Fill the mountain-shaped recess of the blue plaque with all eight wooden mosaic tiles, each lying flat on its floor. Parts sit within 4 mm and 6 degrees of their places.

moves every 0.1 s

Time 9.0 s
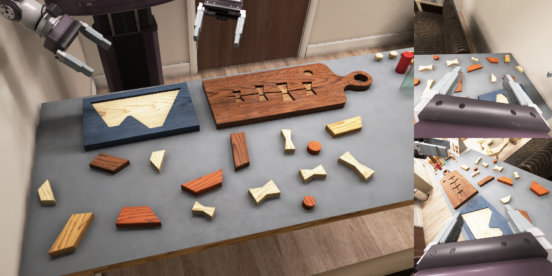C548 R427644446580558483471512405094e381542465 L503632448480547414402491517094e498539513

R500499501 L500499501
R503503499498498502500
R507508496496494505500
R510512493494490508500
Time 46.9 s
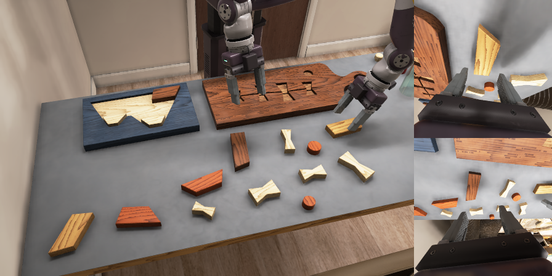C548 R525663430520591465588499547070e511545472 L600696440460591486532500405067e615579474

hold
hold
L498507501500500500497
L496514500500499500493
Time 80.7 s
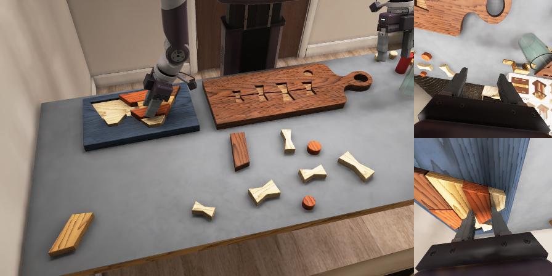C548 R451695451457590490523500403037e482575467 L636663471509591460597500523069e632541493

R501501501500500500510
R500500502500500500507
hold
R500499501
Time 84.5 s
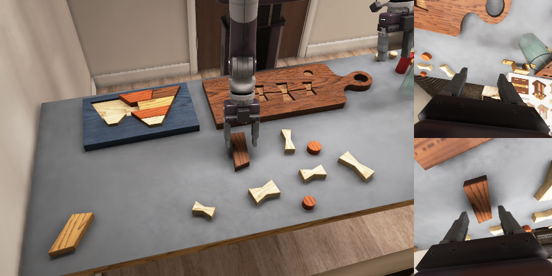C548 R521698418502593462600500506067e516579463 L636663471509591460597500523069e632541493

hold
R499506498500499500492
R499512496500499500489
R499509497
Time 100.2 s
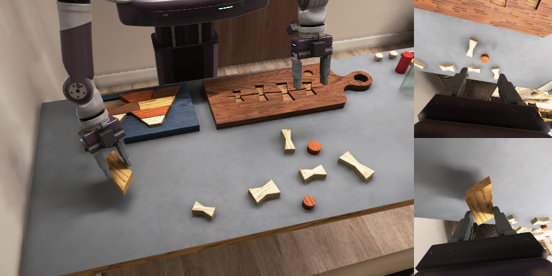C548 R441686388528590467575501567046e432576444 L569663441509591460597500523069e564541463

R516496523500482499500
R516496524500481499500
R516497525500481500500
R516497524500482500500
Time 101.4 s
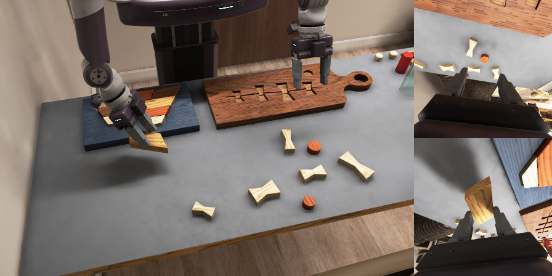C548 R458683413542590491519501598046e436568446 L569663441509591460597500523069e564541463

hold
B498498500
B491493500
B482486501
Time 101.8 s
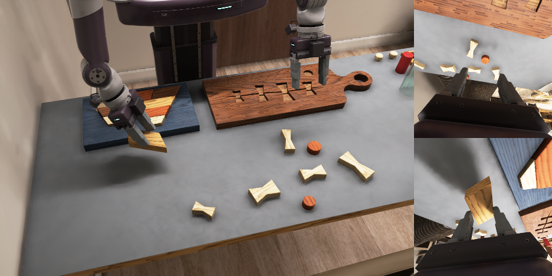C548 R457683413542590491519501598046e435568447 L568664442509591461597500523069e563541464

B472478501
B463471501
R496499502500500499500 B456465501
B452462501
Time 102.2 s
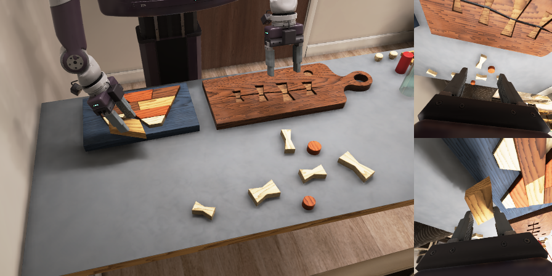C548 R439683428543590491519500598046e419568459 L549663457509591460597500524069e548541477

B451461501
B453463501
B455465501
B460469501
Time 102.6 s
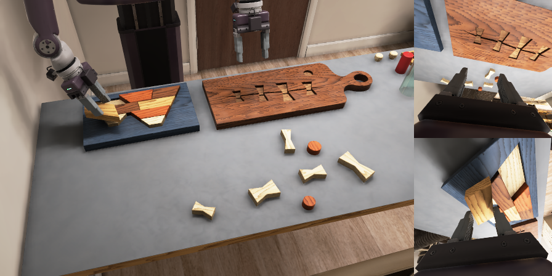C548 R418683444543590492519500598046e399568475 L529663474510591460597500524069e527541493

B469475500
B478482500
B487489500
hold
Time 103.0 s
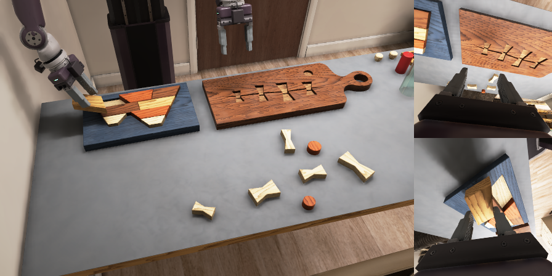C548 R409683451543590491519501598046e388568484 L520663481510591460597500524069e517541501

hold
hold
R500499501
hold
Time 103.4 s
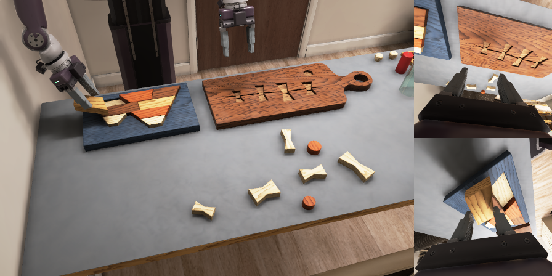C548 R410683450542590492518500598046e388568483 L521663480510591460597500524069e516541501

hold
hold
hold
hold
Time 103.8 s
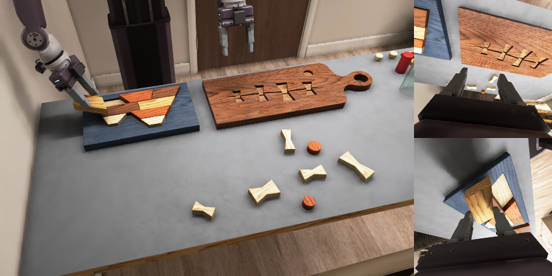C548 R410683450543590492519500598046e388568484 L521663480510591460597500524069e516541501

hold
R504494508500495500500
R508489515500489500500e504488498 Le500500501
R512493520500485500500e505490494 Le500500502
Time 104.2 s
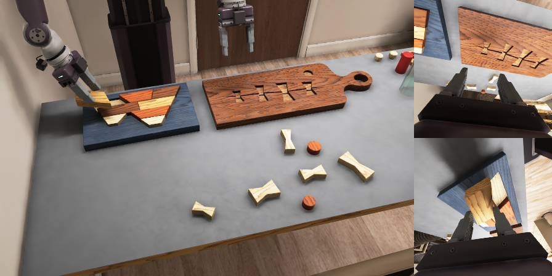C548 R413681454543590496508501600046e389565484 L521663480510591460597500524069e516541502

R514501522500484499500e507497492 Le500500502
R514507522500483499500e508504493
R512510521500484500500e508507493
R509513517500487500500e507511491
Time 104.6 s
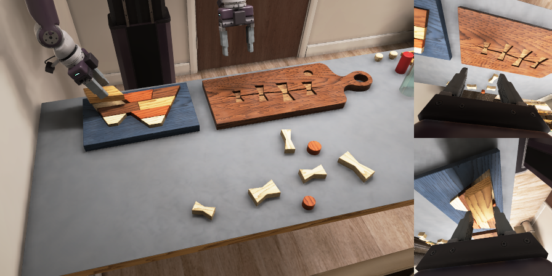C548 R418684462543590506486501599046e393566481 L521663480510591460597500524069e516541502

R507515513500491500500e506513490
R504510507500496500500e503508493
Le502500497
hold
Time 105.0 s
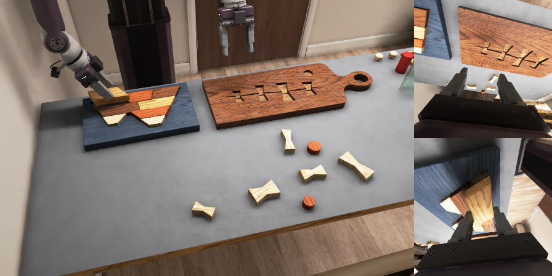C548 R420688466542590510478500597046e394569478 L521663480510591460597500524069e516541502

hold
hold
hold
R499499500
R499499499
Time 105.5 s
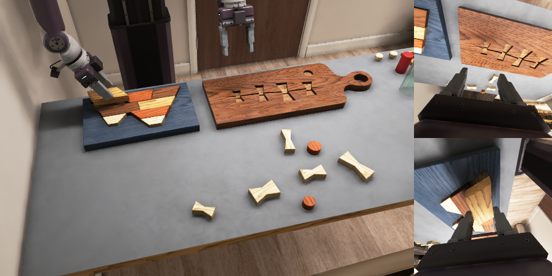C548 R420688465542590509478500597046e394569478 L521663480510591460597500524069e516541502

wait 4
R499499501
hold
hold
hold
R500501501500499499500
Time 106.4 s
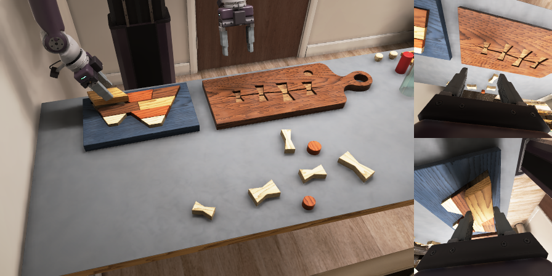C548 R420689465542590509478500597046e394569477 L521663480510591460597500524069e516541502

R501503502
R501504502
R500506501499500500500
R499508501
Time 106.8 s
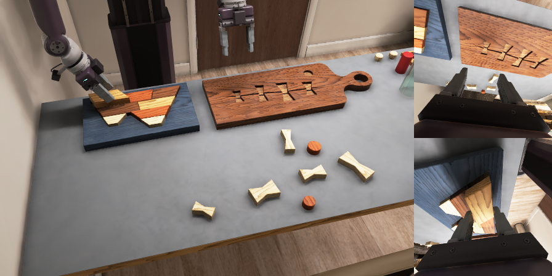C548 R420691465543590510477501597046e394572477 L521663480510591460597500524069e516541502

R499509501
R500509501
R500507500
R499504501
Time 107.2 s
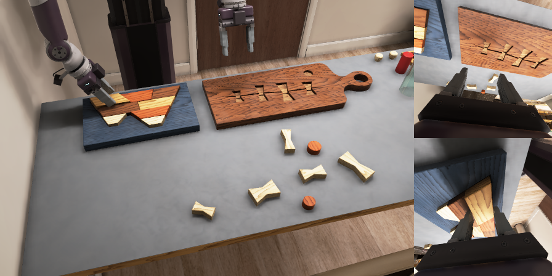C548 R420695465543590510477501597046e394576476 L521663480510591460597500524069e516541501

hold
R499500501
R499500501500500500510
R499500501500499500507
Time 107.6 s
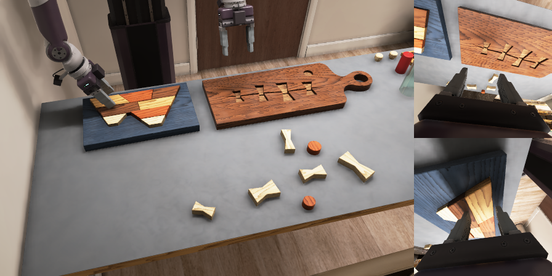C548 R420696465543590509477501597055e394576476 L521663480510591460597500524069e516541502

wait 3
R500499501
hold
hold
R499486501
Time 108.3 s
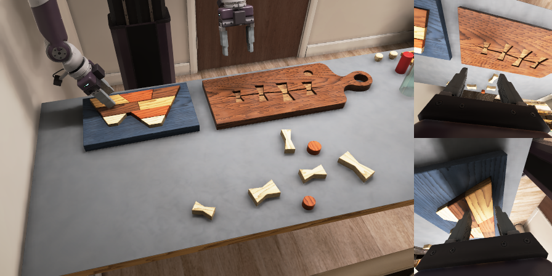C548 R420695466543590510476501597053e394576476 L521663480510591460597500524069e516541502

R498473500500501500506
R493465499
R488461498500500499510
R485461498
